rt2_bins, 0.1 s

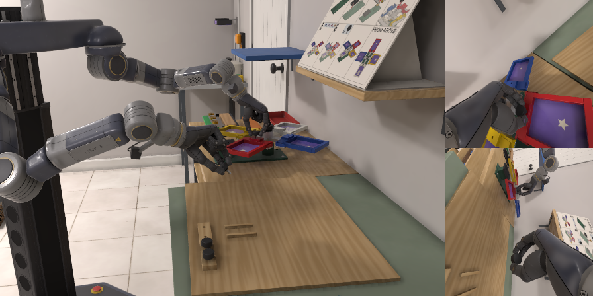R 630 34 157, 64 28 -72, -21 96 19, 18, tips 15 29 124, 24 62 126, 6 63 125, -10 43 56, -22 42 51. L 483 484 110, -1 0 -100, -81 -58 1, 18, tips 16 -30 124, 24 -63 125, 6 -63 125, -10 -43 56, -22 -42 51. Base. Camera 1159 -792 517, -51 80 -31, 85 53 -2

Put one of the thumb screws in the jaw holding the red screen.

0 128 128 128 128 128 128 245 128 128 128 128 128 128 128 128 128 128 128 128 128 128 128 128 129 128 128 127 95 245 128 128 128 128 128 128 128 128 128 128 128 128 128 128 128 128 128 128
